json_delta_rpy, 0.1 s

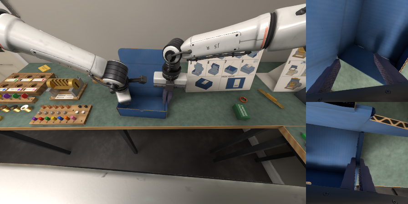R 471 -41 913, 0 0 -100, -1 -100 0, 9. L 494 181 923, 45 20 -87, -79 -36 -50, 88. Base. Head 4 53. Camera 144 5 1332, 60 4 -80, 7 -100 0

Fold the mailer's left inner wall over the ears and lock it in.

{"right": {"grip": 0.00}, "left": {"position": {"x": -0.4, "y": 1.6, "z": -1.8}, "rotation": {"roll": 0.5, "pitch": 0.0, "yaw": -2.7}}}
